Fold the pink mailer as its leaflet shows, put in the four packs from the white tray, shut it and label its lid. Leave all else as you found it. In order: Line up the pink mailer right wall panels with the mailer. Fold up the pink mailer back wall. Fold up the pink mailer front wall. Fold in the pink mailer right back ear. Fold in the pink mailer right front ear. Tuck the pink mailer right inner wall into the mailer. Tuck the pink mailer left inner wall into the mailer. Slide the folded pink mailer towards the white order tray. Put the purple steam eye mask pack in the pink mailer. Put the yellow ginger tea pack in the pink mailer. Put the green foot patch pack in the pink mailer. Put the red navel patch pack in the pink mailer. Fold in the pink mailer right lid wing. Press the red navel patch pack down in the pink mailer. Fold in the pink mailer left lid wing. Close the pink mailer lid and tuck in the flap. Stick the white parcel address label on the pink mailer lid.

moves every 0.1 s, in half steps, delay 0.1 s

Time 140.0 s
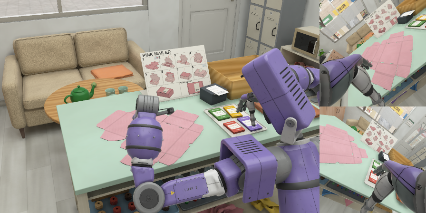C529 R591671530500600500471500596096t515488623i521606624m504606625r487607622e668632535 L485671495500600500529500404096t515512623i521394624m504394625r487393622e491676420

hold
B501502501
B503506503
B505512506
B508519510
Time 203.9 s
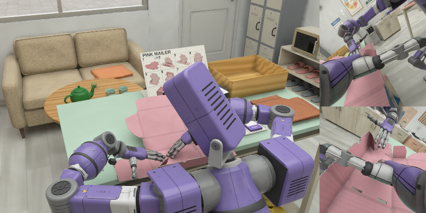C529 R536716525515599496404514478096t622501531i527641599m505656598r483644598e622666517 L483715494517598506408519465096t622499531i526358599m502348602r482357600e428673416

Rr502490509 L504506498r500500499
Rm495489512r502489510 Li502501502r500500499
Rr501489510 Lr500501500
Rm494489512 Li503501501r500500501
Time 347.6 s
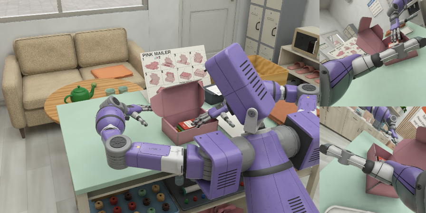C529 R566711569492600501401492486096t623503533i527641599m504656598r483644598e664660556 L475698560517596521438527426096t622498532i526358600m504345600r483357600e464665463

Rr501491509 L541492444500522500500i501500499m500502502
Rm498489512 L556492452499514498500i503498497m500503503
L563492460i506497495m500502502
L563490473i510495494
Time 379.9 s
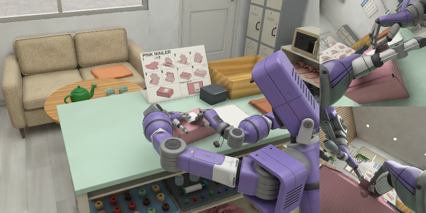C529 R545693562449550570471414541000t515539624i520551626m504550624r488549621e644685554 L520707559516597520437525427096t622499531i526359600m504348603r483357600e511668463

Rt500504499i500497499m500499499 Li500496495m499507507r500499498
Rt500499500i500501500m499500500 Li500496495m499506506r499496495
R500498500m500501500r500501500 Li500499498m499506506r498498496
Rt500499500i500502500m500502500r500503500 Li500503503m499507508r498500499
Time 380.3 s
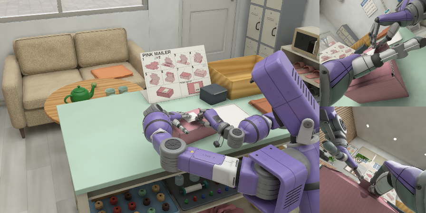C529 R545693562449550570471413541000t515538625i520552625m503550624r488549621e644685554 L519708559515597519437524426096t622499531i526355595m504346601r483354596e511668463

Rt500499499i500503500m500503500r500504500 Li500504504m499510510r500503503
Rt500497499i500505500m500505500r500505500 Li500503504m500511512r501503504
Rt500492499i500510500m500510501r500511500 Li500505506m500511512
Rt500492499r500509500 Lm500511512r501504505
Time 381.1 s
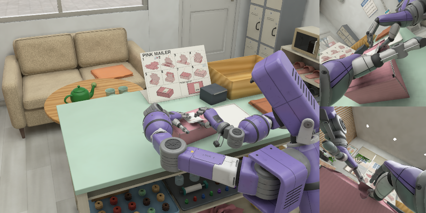C529 R545692562449550570471413540019t515529624i520563625m504562625r488563622e644685554 L520707559515597520437525427096t622499531i527359600m504347603r483357600e511668463

R502496499 Li500499499m499498497r501502502
R502496499t499498501 Li500500499m499500499r500496495
R501496497 Li499502501m499496494r499496495
R501494497t499501500 Li499502501r498496495
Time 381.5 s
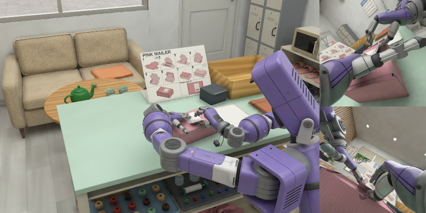C529 R545692562449550570471413540022t515526625i520563625m504562625r488563622e644685554 L519708559515597519437524426096t622499531i527357597m504345600r483354597e511668463

R503494496 Li499504504m500496494r497496495
R505496493500502500500t499503500 Li499504505m501496494r497497495
R510496484500506500500t499504499 Li499504505m502496494r500501500
R516496474500510500500t500505499 Li498504505m501499498r501501502
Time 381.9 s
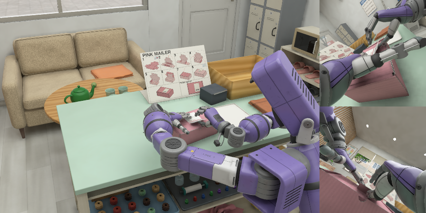C529 R546691561450550571471413541022t515525625i520563625m504562625r488563622e644685554 L520709559515597518436523426096t622499531i528356595m504341594r480351593e511668463

R520496465500510500500e484502495 Li495503505m500504505r502501501
R523500461e487502496 Li493503505m499507509r502499498
R526504458t500501500e491506496 Li492505506m499508510r503501500
R531510451497502499500e496516496 Li492509509m499510511r503505506
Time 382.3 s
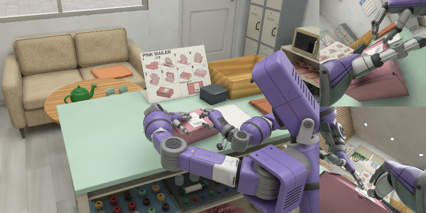C529 R550690554454550573474413542018t515530624i520563625m504562625r488563622e641686553 L520709559514597518436523427096t622499531i526355595m505343597r482352593e511668463

R534524465490502494500e505516497 Li495508509m499511512r501505507
R531540491479500486500e521514503 Li498508509m500511512r499504505
R529550512470500481500e534514505 Li501507507m500511511r498505505
R523550520470500481500e537512506 Li505501501m501511511r497505504
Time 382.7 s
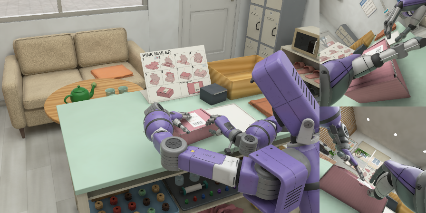C529 R557697548457559568468420550017t515530624i520563625m504562625r488563622e643689552 L520708559515597519436524427096t622499531i523358599m504346602r484356599e511668464

R513544522478500487500e529508504 Li508496495m501512511r496506505
R497530521 Li509496495
R491520518 Li507497495m499511510r497504504
R491514513 Li499498497m499510510r498504505
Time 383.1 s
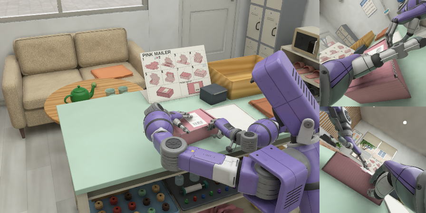C529 R560705552462570560463429560016t515530624i520563625m504561625r488563622e648691553 L520707559515597519436524427096t622499531i532356596m504348603r481358600e511668463

Rm500503501 Li495499500r500504505
Li495498498m503509509r503504505
Rm500505501 Li497500500m505510510r506504504
Li498502503m506511511r507504504
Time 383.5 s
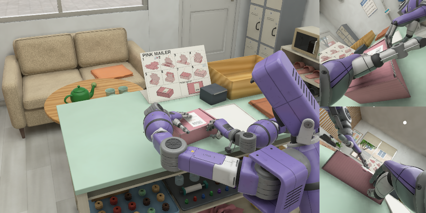C529 R559706553462570560463429560016t515530624i520563625m504560624r488563622e648691553 L520708559515597519437524426096t622499531i528355596m503347602r481357600e511668463

Rm500506502 Lm506511511r508504504
Rm500507502 L501514497494502501500m506512511r507504504
Rm500507503 L507514496497500499500i500499499m504512511r505503503
Rm500508503 L514514484i500496495m503512511r502502501
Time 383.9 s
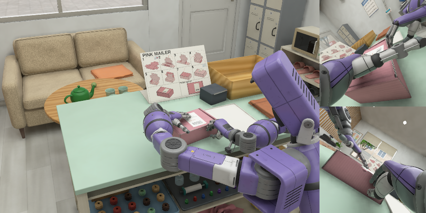C529 R559706553462570560463429560016t515530624i520563625m504560624r488563622e648691553 L520707560516597520438525426096t622499531i526358599m506348603r486357600e511668463

L523514466496502502500i500497497m501512511r497501500
Rm500508503 L529512454i500500499r493500499
L530512449i500502502m501511510r490500499
Rm500508502 L530510449i500503503m503511510r492499499
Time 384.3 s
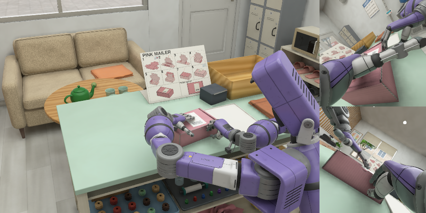C529 R559706553462570560463429560017t515530624i520563625m504561625r488563622e649691553 L525708553516596521439527425096t622499531i526356596m503349605r482358600e508669455

Rm500508502 L530510449m505511510r500499500e487488457
L527504455m508511510r505500501e491484460
L524498459m510510509
L515486472m510509508
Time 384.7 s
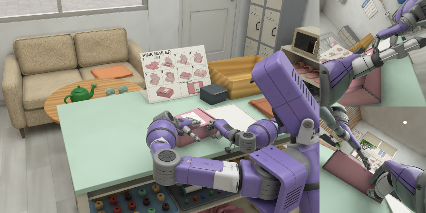C529 R559706553462571560463429560018t515530624i520563625m504563626r488563622e649692553 L531707544516596521439526425096t622499531i526359599m505351607r481357600e505667445

L507474487m506505504r501500500
L503476496m499499499
Rm500501500 Lm493493493
Rm500500499 Lm493493493
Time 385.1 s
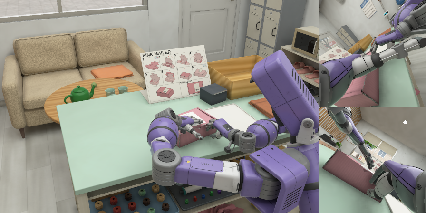C529 R559706554462571560463429560020t515530624i520563625m504568627r488563622e649691553 L532703541516597519438525426096t622499531i526359599m510355610r482357600e505665442

Rm500498499
Rt500498500i501502500m500500499r500503500 L500498500
R506492495500498500500t500493500i501508500m500504499r500508500 L498482501
R513480487500496500500t500487500i500513500m500510499r500510500 L496462502
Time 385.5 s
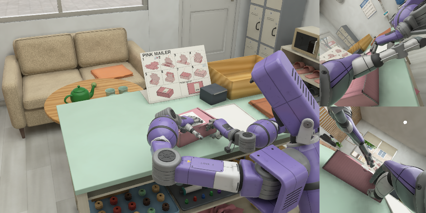C529 R559706554462571560463429560021t515529624i521564625m504567626r488564622e649691553 L532703541515597519438524426096t622499531i526359599m505350604r482357600e505665442

R528460497498486496500t500484500i500516500m500514500r500515500 L479450488498498501500
R541442520495474494500t500482500i500517500m500516500r500513500e593446525 L453448468496494502500e497474472
R553426538494464492500t500482500i500517500m500517500r500518500e634426522 L431450452496492504500
R556420548492458493500t500482500i500517500m500517500r500517500e656420507 L422452443496490504500
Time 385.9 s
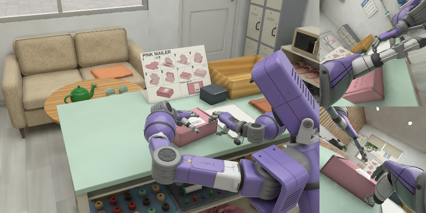C529 R565697555457573553453432556059t514510624i521584626m504584625r488581622e658686556 L525693537514597518440523424096t622499531i526359599m505350604r482357600e505661440

R556422553491456491500t501485500i500514500m500517500r500520499e655424487 L418458440493490504500
R554424554491458491500t501488499r500514499e639430473 L416458439493490504500
R549434549493466495500i500505499e603446468 L416458439494490505500
R540448540494474496500i500503499e573460472 L419460442496490504500
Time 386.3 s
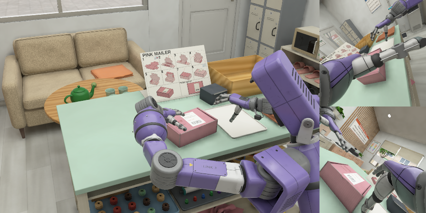C529 R576681565449579535434438542096t515491624i521601626m504603626r487603621e688670555 L508683524510598515445518419096t622499531i526359599m505350604r482357600e504658431

R532460537496482497500 L432466454495492503500
R530464537496486497500 L452476466495494503500
R530470537496486497500 L476488483
R530468534498486496500 L490494494
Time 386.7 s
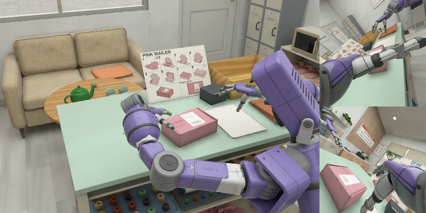C529 R583673572447581526427441535096t515490624i521604625m504604625r487605621e699663550 L495677515507599512449514415096t622499531i526359599m505350604r482357600e504656427

R524474526498488496500
R516480519499492498500
R508490512
hold
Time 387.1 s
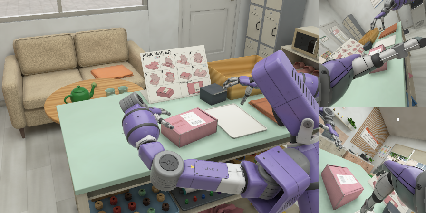C529 R587668577446582521424442529096t515490624i521604625m504604625r487605621e703660548 L495677514507599512449514415096t622499531i526359599m505350604r482357600e505656427

hold
hold
hold
hold
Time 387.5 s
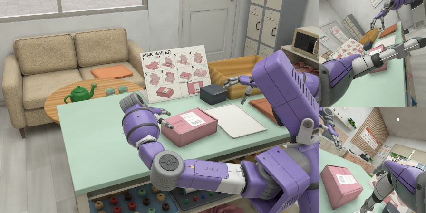C529 R587668577446582521424442530096t515490624i521604625m504604625r487605621e703660547 L495677514507599512449514415096t622499531i526359599m505350604r482357600e505656427

hold
hold
hold
hold
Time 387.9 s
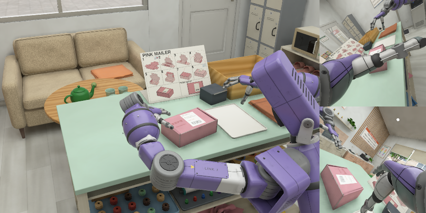C529 R587668577446582521424442530096t515490624i521604625m504604625r487605621e703660548 L495677514507599512449514415096t622499531i526359599m505350604r482357600e505656427

done
